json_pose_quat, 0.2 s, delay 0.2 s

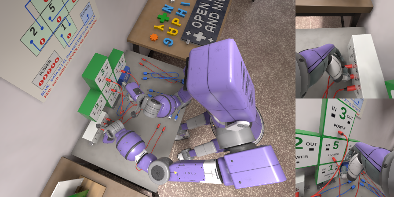R 429 -267 228, 43 -31 -84, 14 -90 40, 12, tips 17 28 106, 18 66 108, 6 44 74, -10 40 66. L 595 -135 41, 21 -65 -73, -36 -75 56, 13, tips 18 -27 106, 17 -67 108, 7 -43 74, -10 -40 70. Base. Camera 384 115 1094, -7 -35 -93, -98 22 -1
{"right": {"position": [0.429, -0.267, 0.228], "rotation": [0.187, 0.954, 0.111, 0.206], "gripper": 0.012, "thumb": [0.017, 0.028, 0.106], "index": [0.018, 0.066, 0.108], "middle": [0.006, 0.044, 0.074], "ring": [-0.010, 0.040, 0.066]}, "left": {"position": [0.595, -0.135, 0.041], "rotation": [0.329, 0.920, -0.137, 0.162], "gripper": 0.013, "thumb": [0.018, -0.027, 0.106], "index": [0.017, -0.067, 0.108], "middle": [0.007, -0.043, 0.074], "ring": [-0.010, -0.040, 0.070]}, "base": [0.000, 0.000, 0.000]}

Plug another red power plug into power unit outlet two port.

{"right": {"position": [0.428, -0.266, 0.229], "index": [0.017, 0.067, 0.108], "ring": [-0.010, 0.040, 0.065]}, "left": {"position": [0.544, -0.089, 0.066], "rotation": [0.349, 0.907, -0.183, 0.149], "gripper": 0.012, "thumb": [0.017, -0.027, 0.106], "ring": [-0.010, -0.040, 0.066]}}
